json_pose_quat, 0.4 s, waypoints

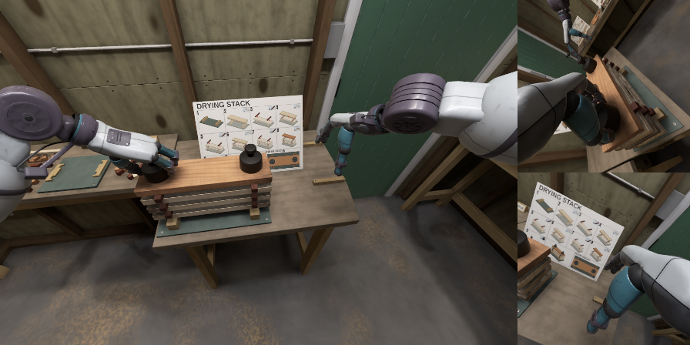R 609 -270 1079, 2 16 -99, 100 4 3, 119, tips 21 -14 152, 30 128 154, 6 130 155. L 591 237 1081, 36 1 -93, -4 100 0, 58, tips 22 -16 153, 31 -96 155, 6 -94 155. Base. Camera 184 -8 1467, 68 -7 -73, -11 -99 0
{"right": {"position": [0.609, -0.270, 1.079], "rotation": [0.047, -0.689, -0.720, -0.063], "gripper": 0.119, "thumb": [0.021, -0.014, 0.152], "index": [0.030, 0.128, 0.154], "middle": [0.006, 0.130, 0.155]}, "left": {"position": [0.591, 0.237, 1.081], "rotation": [0.181, -0.021, 0.983, 0.004], "gripper": 0.058, "thumb": [0.022, -0.016, 0.153], "index": [0.031, -0.096, 0.155], "middle": [0.006, -0.094, 0.155]}, "base": [0.000, 0.000, 0.000]}

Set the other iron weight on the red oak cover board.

{"right": {"position": [0.609, -0.270, 1.078], "rotation": [0.043, -0.694, -0.716, -0.061], "thumb": [0.021, -0.013, 0.152], "index": [0.030, 0.130, 0.154]}, "left": {"position": [0.589, 0.238, 1.081], "rotation": [0.183, -0.017, 0.983, 0.000], "gripper": 0.044, "thumb": [0.023, -0.056, 0.144], "index": [0.029, -0.069, 0.149], "middle": [0.006, -0.080, 0.151]}, "base": [0.000, -0.001, 0.000]}
